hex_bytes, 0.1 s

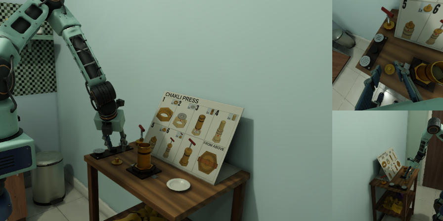R -184 419 1022, 6 86 51, 99 0 -12, 46. Base. Camera 501, 1 25 97, 100 -4 0

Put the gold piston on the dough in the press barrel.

7E78038227FF8317F4AB7800800800
